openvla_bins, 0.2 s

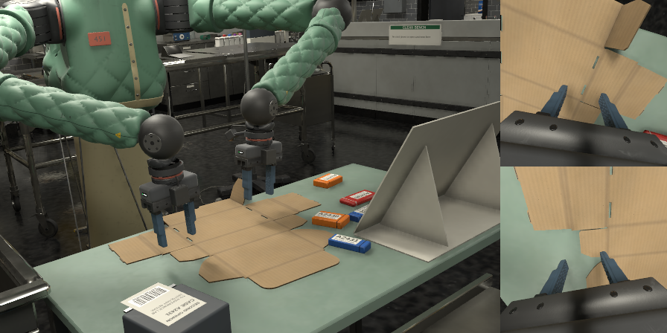R -150 139 1124, 10 94 31, 75 -28 60, 60. L 22 62 1334, 0 97 23, 76 -15 63, 60. Base. Camera 504, -6 -96 -28

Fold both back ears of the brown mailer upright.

128 128 128 128 128 128 140 151 133 110 131 129 125 138 128 128 128
